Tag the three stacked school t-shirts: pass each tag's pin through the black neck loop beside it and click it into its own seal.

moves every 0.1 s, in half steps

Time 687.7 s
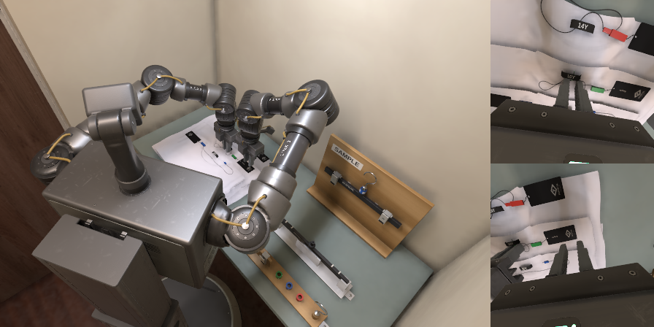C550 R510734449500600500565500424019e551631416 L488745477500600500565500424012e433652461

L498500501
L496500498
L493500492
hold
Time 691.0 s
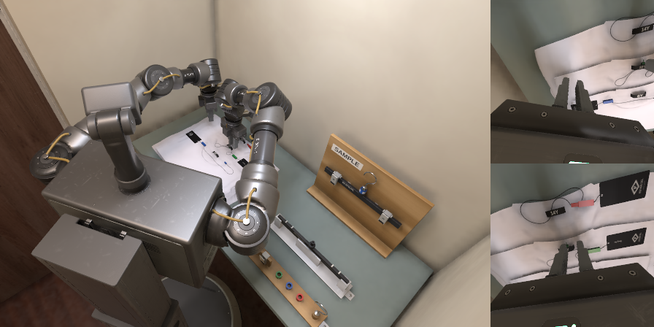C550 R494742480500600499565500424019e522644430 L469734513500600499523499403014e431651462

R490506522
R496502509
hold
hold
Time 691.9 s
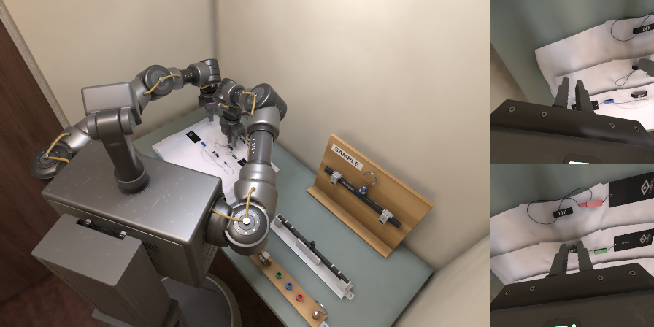C550 R494743483500600500565500424019e519646431 L469735513500600500523500403014e431651462

R507514500
R503512501e505516501
R500508500
R499506498
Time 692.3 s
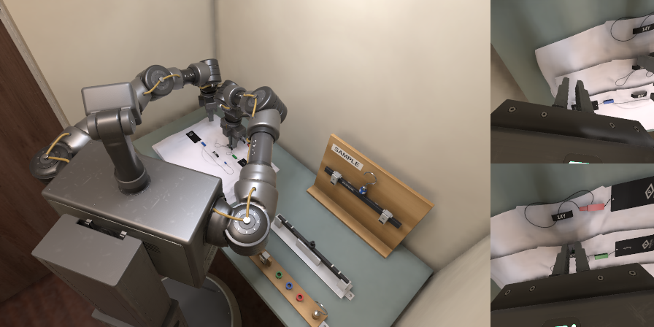C550 R494745483500600500566500425012e520649432 L469735513500600500523500403014e431651462

hold
R499500498500500500488
hold
hold
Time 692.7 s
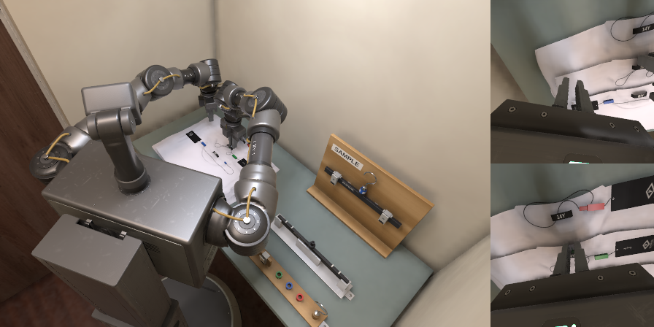C550 R494745483500600500566500425010e520649432 L469735513500600500523500403014e431651462

hold
hold
R502498503
R506498506
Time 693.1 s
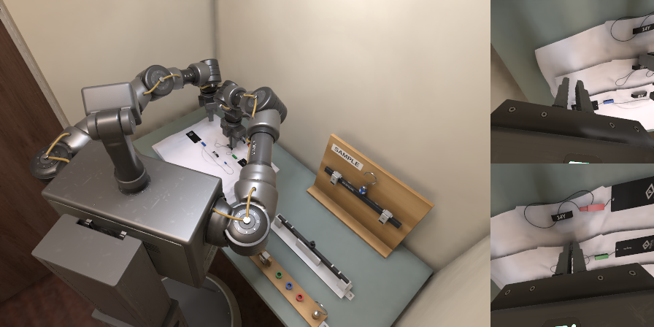C550 R495745483500600500566500425005e520649432 L469735513500600500523500403014e431651462

R511496510
R513496511
R510492505502508499500
R503490498500516500500 L500498500500502500500
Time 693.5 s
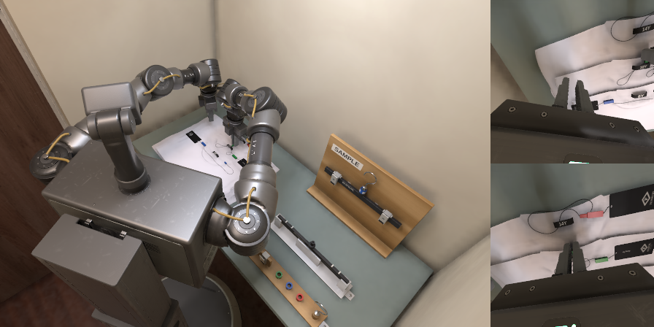C550 R497744484500600500563500423005e520649432 L469735513500600500523500403014e431651462

R500484493500528500500 L497496499500512500500
R503482489500538500500 L496496500502524499500
R501480486500550500500 L493496500502538499500e488490503
R501482483500556500500 L496496498501546497500
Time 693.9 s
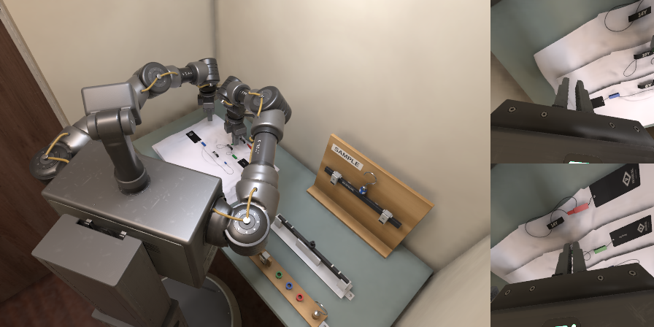C550 R497741482500600500539500408005e523648431 L468734513500600500504500400014e429650462

R501486483500558500500 L513498494498554489500e481496511
R500490484500558500500 L534500487496558477500e468496517
R500494484498562501500 L550504470491562466500
R497498483498566501500 L558504453484562458500
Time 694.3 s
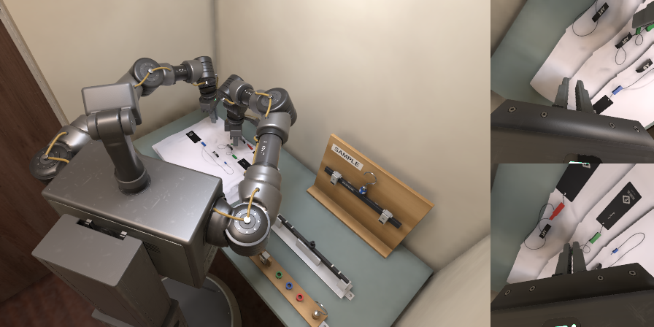C550 R497739479500600500497500400005e528649430 L475734509517598493463500407014e423649465

R497500483498574501500e514498496 L559504434477558453500
R498500480499580498500e510494497 L554508419470554450500
R498498480500580500500e510490497 L542510407464550452500
R494500483500574500500e514502496 L533512408462542455500
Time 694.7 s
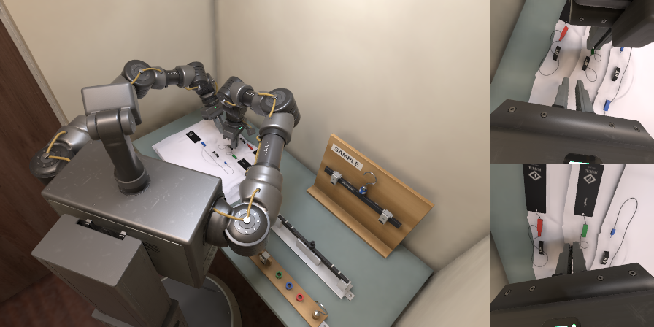C550 R496739475500600500446500416005e530648429 L485736493539584463431500427014e415654470

R497500488500562500500e508498498 L529514420462528460500
R498502489498550501500e503494498 L525518433462516464500
R500500493498530501500e503490498 L521518450466508471500
L517516466473502479500
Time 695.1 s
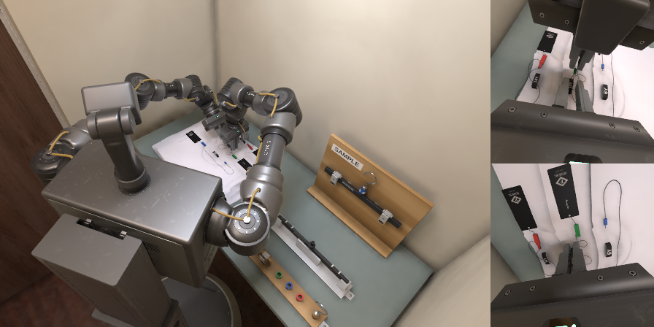C550 R496739473500600500424500435005e532648429 L490739481551562441424500435014e412667471

L512510481483500487500
hold
R500500500
R500500500502500499500
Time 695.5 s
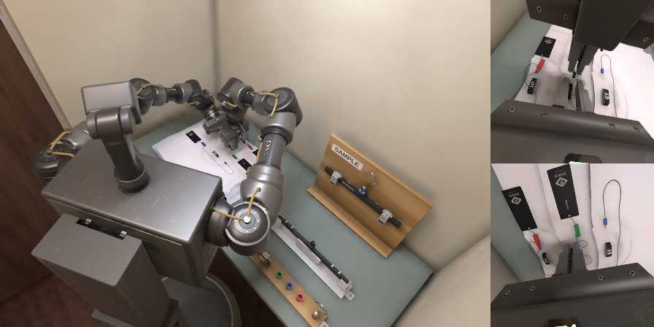C550 R496739474500600500424499435005e532647429 L491740479553557438424500435014e412672470

hold
hold
hold
L505500492
L509500488
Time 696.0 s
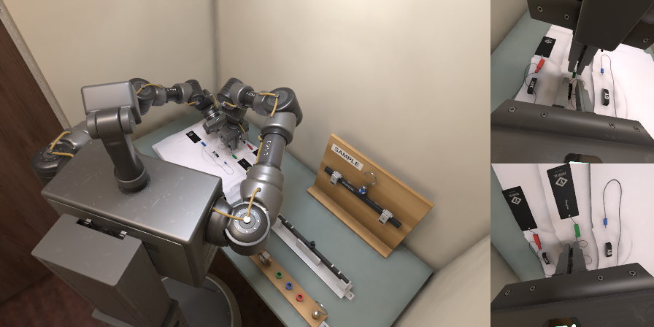C550 R496739473500600500424500435005e532647429 L491740479553557438424500435014e412672470

L509500488
L507500491
L504500495
hold
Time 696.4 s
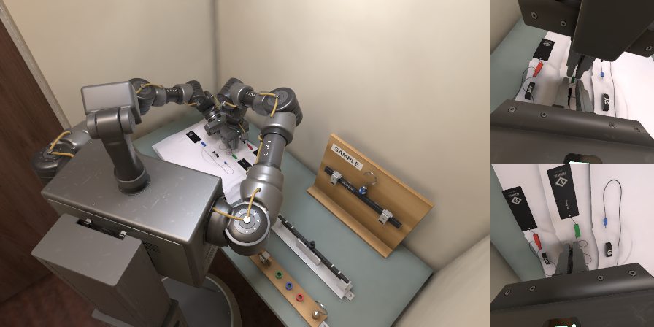C550 R496739473500600500424500435005e532647429 L493740477553557438424500435014e412672470

L500500500500500500486
hold
hold
hold
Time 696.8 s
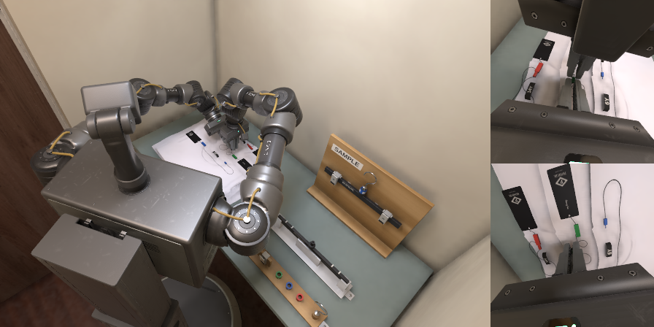C550 R496739473500600500424500435005e532647429 L493740477553557438424500435005e412672470

R500500500500500500523
hold
hold
hold
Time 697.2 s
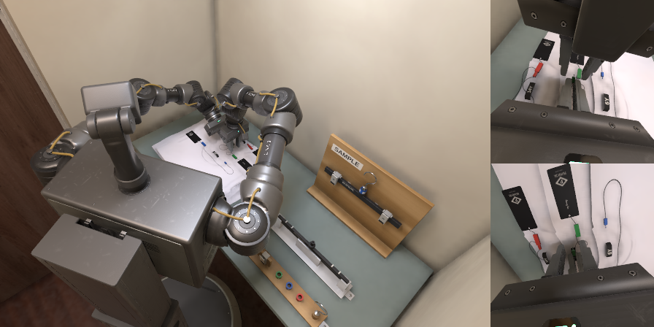C550 R496739474500600500424500435028e532647429 L493740477553557438424500435005e412672470

hold
R505498492
R508500486
R510506478
R506512471
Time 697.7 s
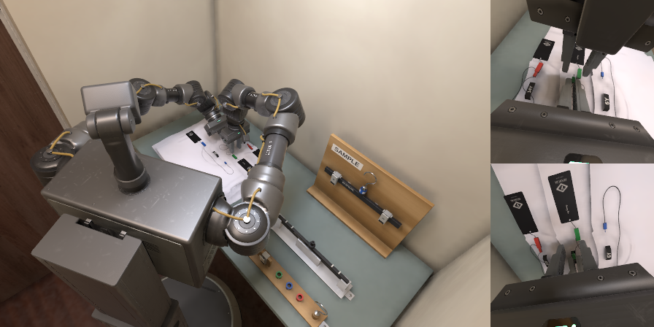C550 R497739471500600500424500435028e534647428 L493740477553557438424500435005e412672470

R503516470
R500516472
R499510482
hold
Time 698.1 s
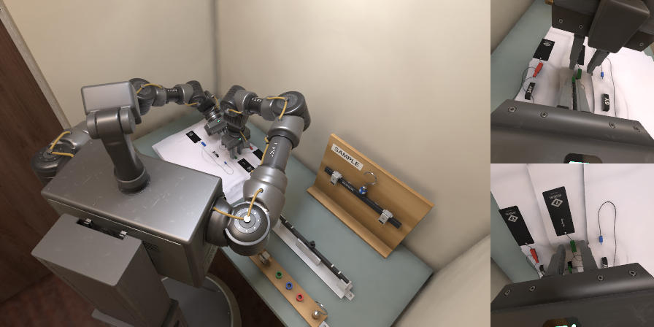C550 R498742466500600500424500435028e538649427 L493740477553557438424500435005e412672470

hold
R500500500
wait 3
R500510500500500500488
R500518500
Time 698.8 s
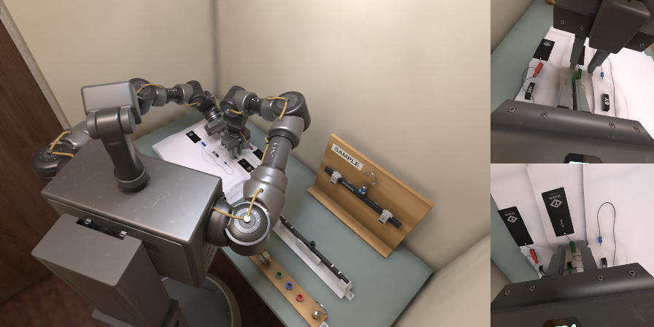C550 R498742466500600500424500435028e538650427 L493740477553557438424500435005e412672470

R502518499
R500510500
R500504500
hold
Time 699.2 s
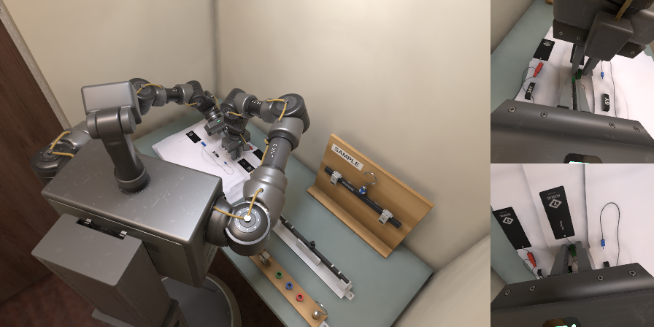C550 R498745466500600500424500435016e538652427 L493740477553557438424500435005e412672470

hold
R500500500500500500484
hold
hold
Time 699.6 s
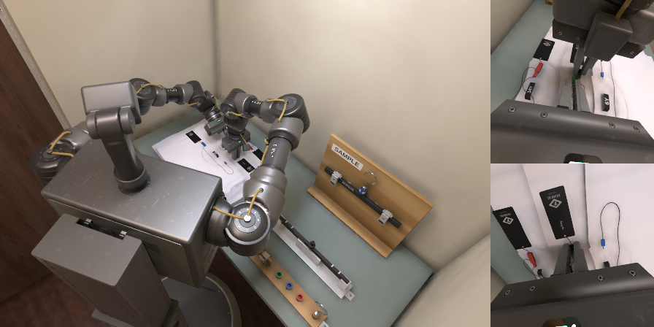C550 R498745466500600500424500435008e538652427 L493740477553557438424500435005e412672470

hold
R499496498 L500500496
R501488497 L500500488
R502482496 L499502482
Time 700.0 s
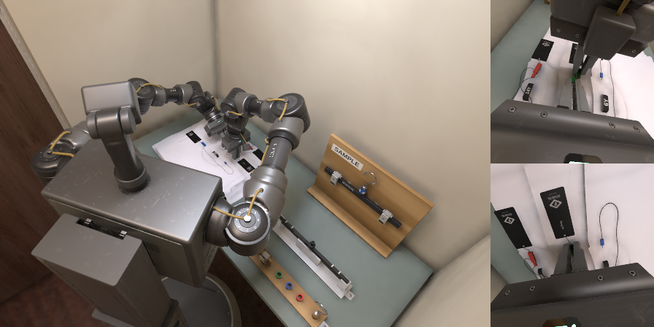C550 R498744466500600500424500435008e538651427 L493741476553557438424500435005e412672470

R505478492 L498502478499500498500
R508480490 L499502479
R510482489 L499500482
R508488493 L500500488
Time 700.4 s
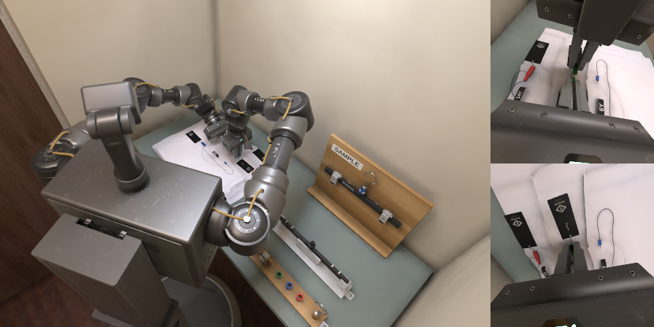C550 R499740464500600500424500435008e541648426 L493741472554557437424500435005e408672471

R504494495 L500500493
hold
hold
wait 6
L502500499499498498500
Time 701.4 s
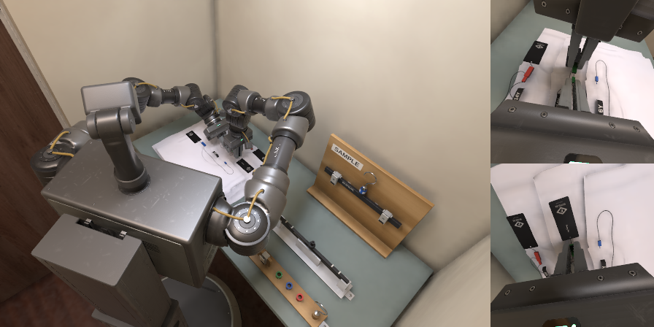C550 R500740464500600500424500435008e541648425 L493741471554557437424500435005e408672471

L503502498
L502502496
L502500496
L504498495
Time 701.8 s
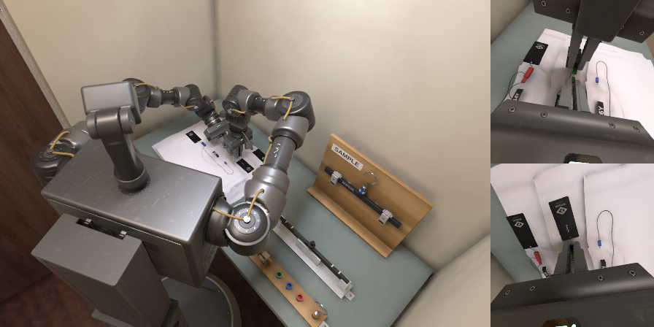C550 R500740464500600500424500435008e541648425 L493741471555556438425500434005e407673471

L506498494
hold
hold
L502500496
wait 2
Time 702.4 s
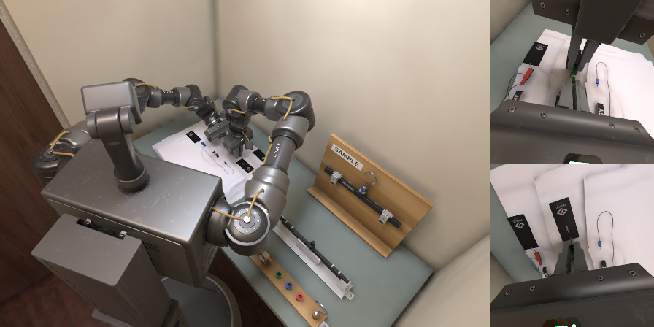C550 R500740463500600500424500435008e541648425 L494741470555556438425500434005e407673471

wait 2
L506500494
L508500490
L511498487
L513498483
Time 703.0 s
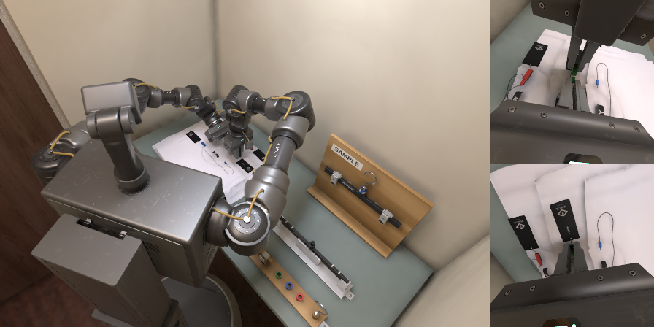C550 R500740463501600499424500435008e541648425 L494742470555557438425500434005e407673471

L515498482
L513498483
hold
hold
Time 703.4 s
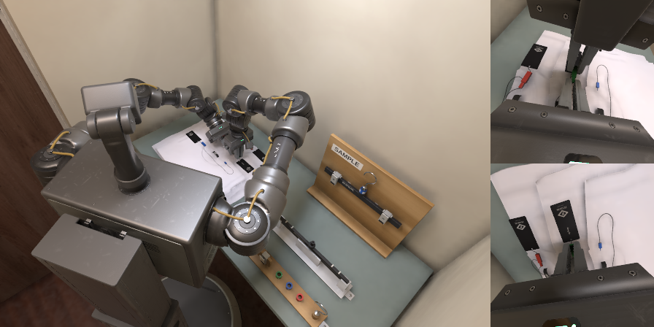C550 R501740463501600499424500435008e541648425 L495742469554557438425500434005e408673471

L504498495496502498500
L498498501
L494498506
L493498509
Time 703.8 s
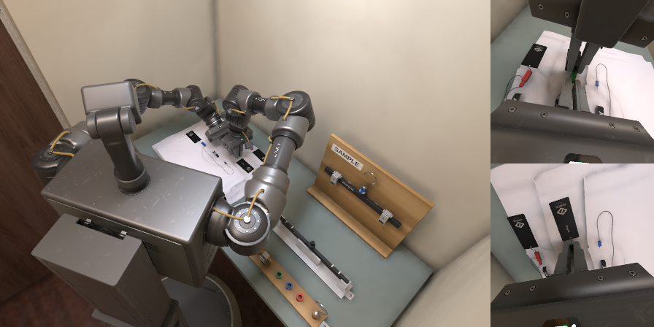C550 R500740464500600500424500435008e541648425 L495741469554555437424500435005e408673471

R498500501 L495500508
L496500505
hold
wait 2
L498500504501500502511
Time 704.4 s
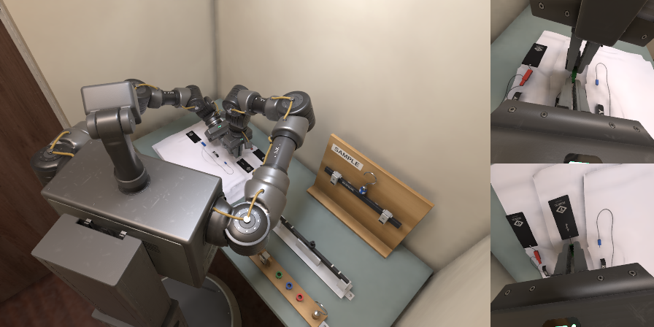C550 R499740464500600501424500435008e541648425 L494741470554555437424500435005e408673471

hold
hold
hold
R498504501 L496498505
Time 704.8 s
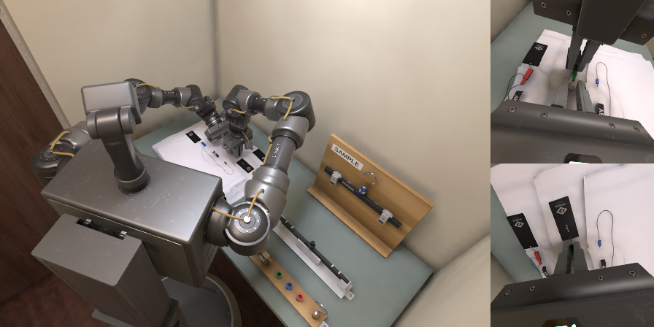C550 R500740464500600500424500435008e541648425 L494741470554556437424500435016e408673471

R497510502 L488494512
R496516505e487506506 L482490520507500503500
R492520507 L474484523516500511503
R492518507 L464478529525498522500
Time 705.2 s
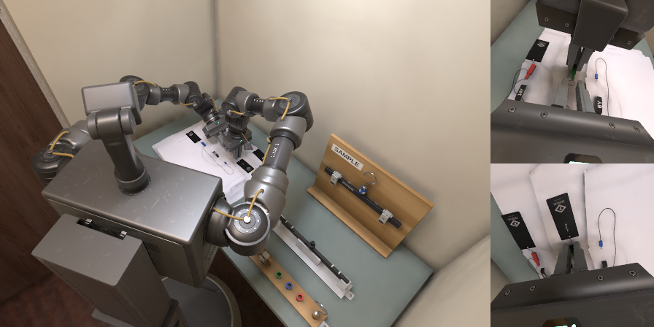C550 R499743465500600500424500435008e540649426 L491740474552560440424500435016e406669472

R495516503 L455476538535496530500
R498510501 L449478554540490539500
R498506501 L445480571543478544500
R500502500500500500510 L439482581542464547500
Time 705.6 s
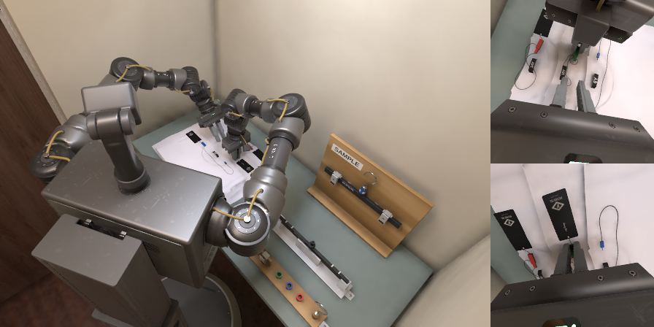C550 R498745465500600500424500435008e539651427 L482736482540581458428500431019e405652472

R500500500500500500508 L428486583541456548500
L419490572534450549500
L415492556527446549500
R499492498500494500500 L426496533518446541500
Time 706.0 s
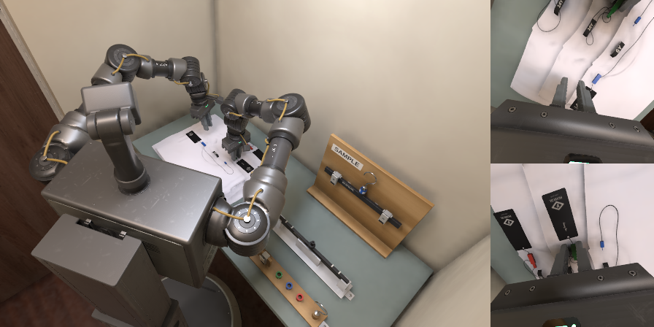C550 R498745465500600500424500435016e539651427 L465733499514599493457500410019e406640470

R499476498500482500500 L442498516511448531500
R496468498500466500500 L462500502506454517500
R494474494500452500500 L479502496502462508500
R492486491500438500500 L491502493499464503500
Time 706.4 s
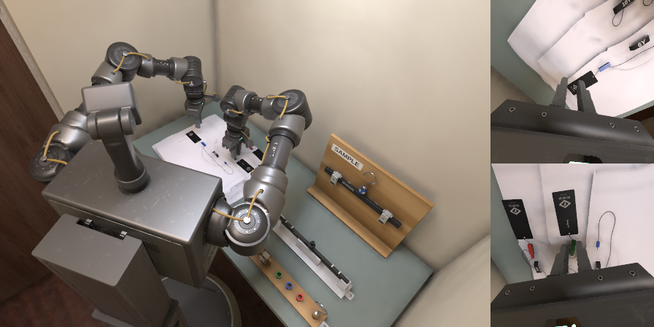C550 R497741464500600500439500421016e539647426 L456732500500600500489500401019e407639470

R492490491500426500500e492472498 L498502497498458501500
R494492490500414500500e487468498 L500500500500448500500
R491492489500406500500 L502502499500440500500
R490492487500398500500 L499500498500436500500
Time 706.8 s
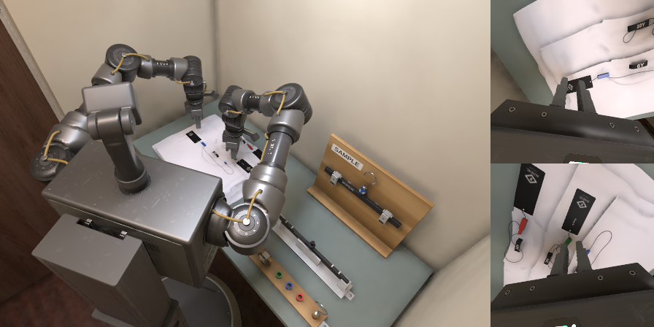C550 R496739463500600500484500401016e537641426 L456733500500600500518500402019e406642470

R490494487500392500500 L500500500500436500500
R489494486500386500500 L500500500500442500500
R489496486500382500500e480468498 L502500499500452500500
R489496486500382500500e477466497 L500500500500468500500
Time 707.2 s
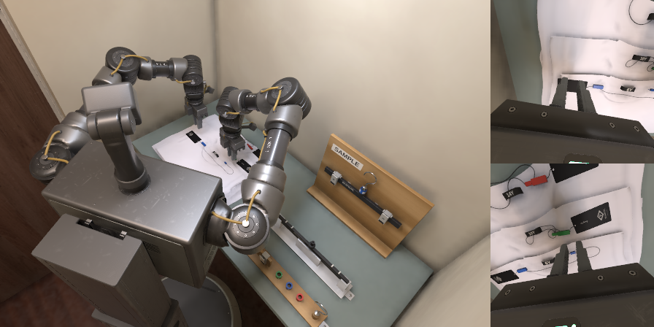C550 R494738460500600500565500424016e534636425 L456733500500600500560500420019e405644471

R490496487500386500500e479468496
R490496487500392500500e482474497 L499500498500496500500
R490498487500396500500e487484498
R491498489500406500500e497496499
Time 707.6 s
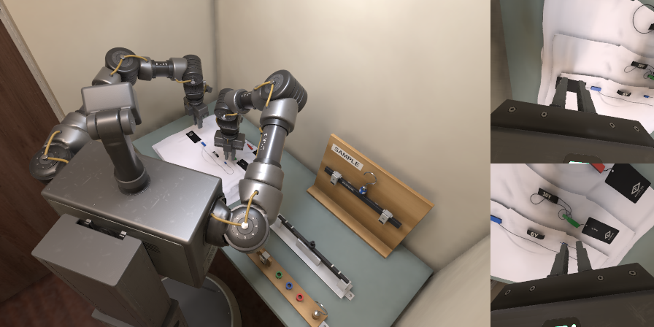C550 R492737457500600500600500490016e530630425 L456733500500600500565500424019e405645471

R492498491500414500500
R492502491500424500500
R493510492500430500500e497502502
R493514492500440500500e503516505
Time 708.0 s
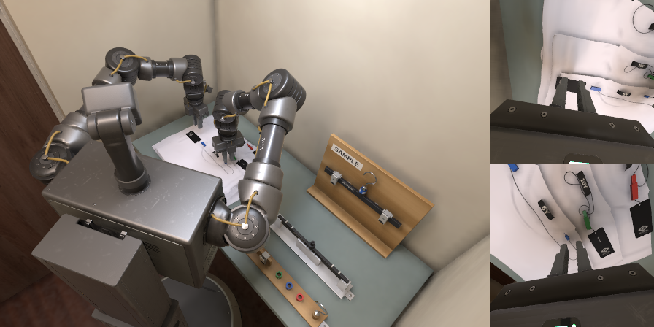C550 R490738455500600500590500545016e529630425 L456733500500600500565500424019e405645471

R497518495500450500500
R498514497500466500500
R499508498
hold
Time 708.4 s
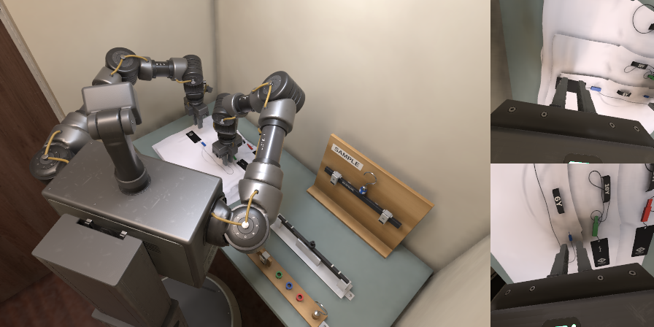C550 R490740455500600500575500566016e529632426 L456733500500600500565500424019e405645471

hold
hold
hold
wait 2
R500508500500500500496
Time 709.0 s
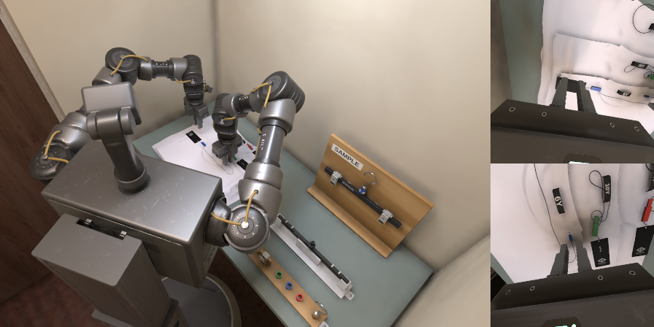C550 R490741455500600500576500566016e529632426 L456733500500600500565500424019e405645471

R500516500
R500518500
R501512502500502500500
hold
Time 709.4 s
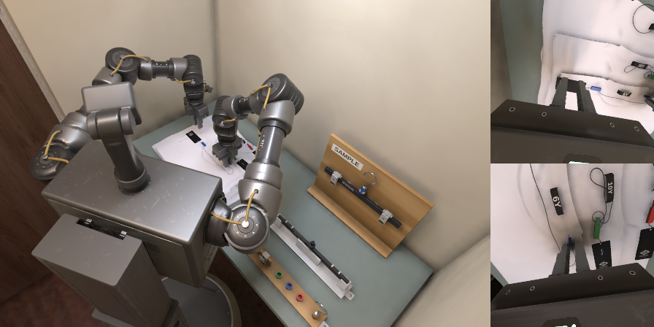C550 R490744455500600500576500565012e529634427 L456733500500600500565500424019e405645471

R500500500500500500488
hold
hold
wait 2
R500492500
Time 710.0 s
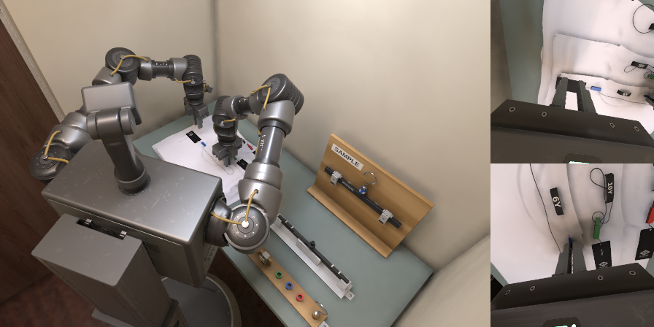C550 R490744455500600500576500565005e529635427 L456733500500600500565500424019e405645471

R497482499500504500500
R488480500500518500500
R478482502500536500500
R464486506500560500500
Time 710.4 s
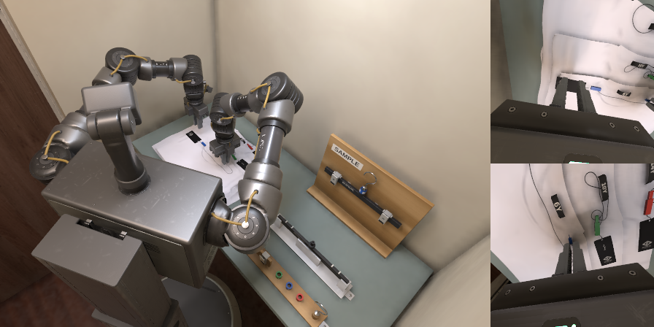C550 R487740455500600500583500556005e528633426 L456733500500600500565500424019e405645471

R455488506500580500500
R451490508500590500500
R455492511500588500500e471516510
R463498513497580499500e471518510
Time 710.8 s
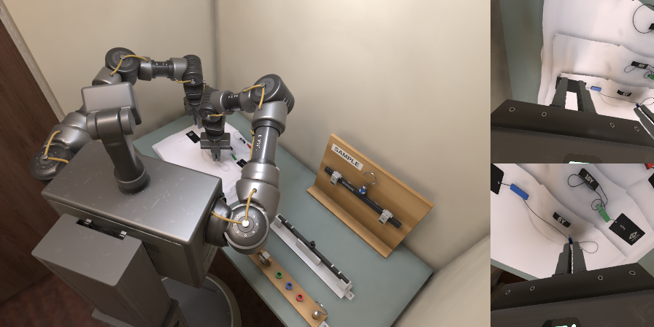C550 R477738457500600500600500494005e523636428 L456733500500600500565500424019e405645471

R469504514494572501500e476522510
R474508515490568503500
R476510514487568506500
R479512515486564508500
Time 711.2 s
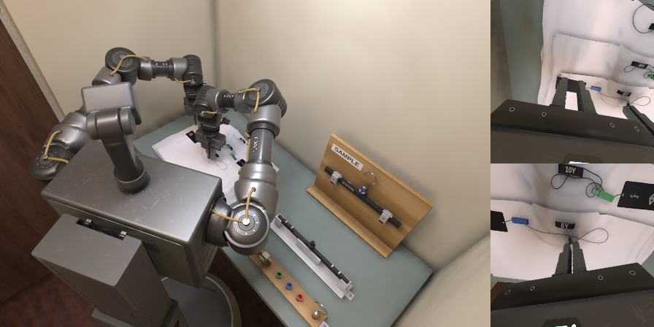C550 R472740460496600493585500448005e519642430 L456733500500600500565500424019e405645471

R480512514487556510500
R484510512491546508500
R487506510492536507500
R493504504496520505500
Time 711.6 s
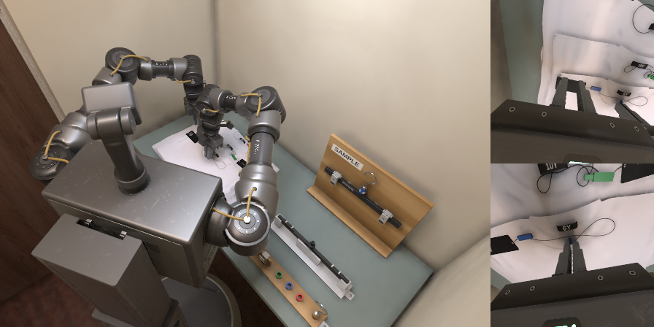C550 R469741463488599489566500425005e520649431 L456733500500600500565500424019e405645471

hold
R500500500
R500500500500500500500
hold
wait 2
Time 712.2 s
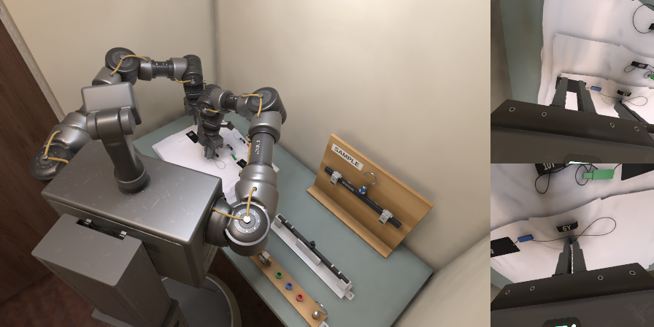C550 R469742463487598489565500424005e521650431 L456733500500600500565500424019e405645471

R506504506510500489500
R512510509516500481500
R512508509515500482500
R512504509
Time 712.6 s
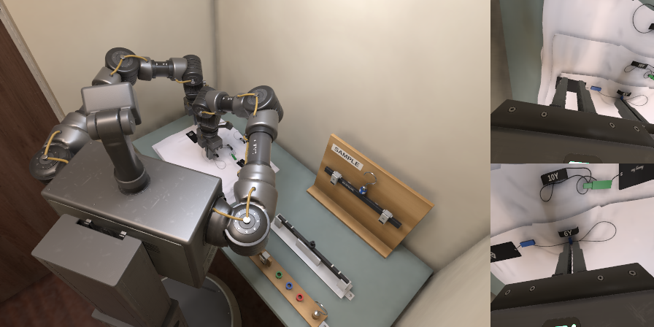C550 R471743464496600496565500424005e518648432 L456733500500600500565500424019e405645471

R512502509
R512502509
R510502508503500498500
R506500506508500493500
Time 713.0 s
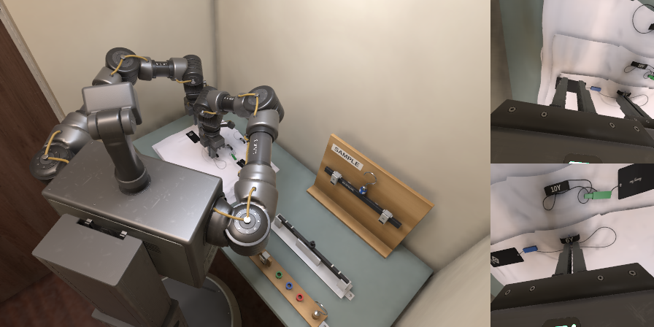C550 R473743466497600497565500424005e518648432 L456733500500600500565500424019e405645471

R502500503
R500500500502500496510
R500500500500500500507
hold
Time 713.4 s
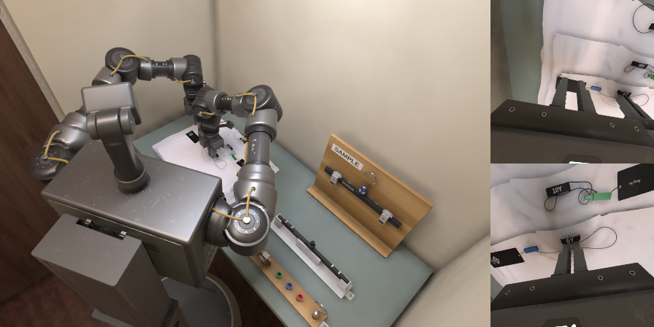C550 R473744466500600500565500424007e517648432 L456733500500600500565500424019e405645471

hold
hold
R495500496
R493500492
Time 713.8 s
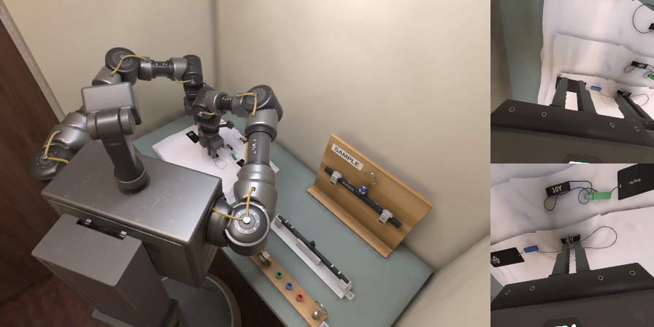C550 R473743466500600500565500424012e517648432 L456733500500600500565500424019e405645471

R493500492
R498500497500500500488
hold
hold
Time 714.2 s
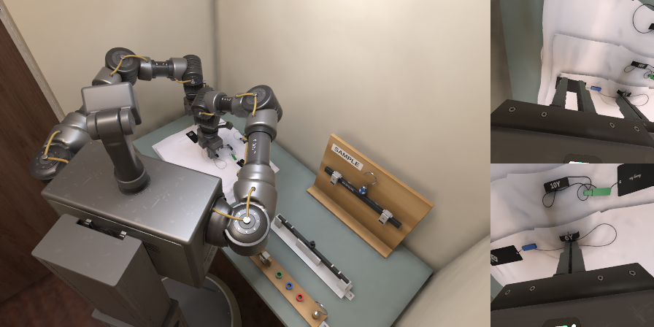C550 R472744465500600500565500424002e517648432 L456733500500600500565500424019e405645471

hold
hold
R505498504
R510500508
R510500508
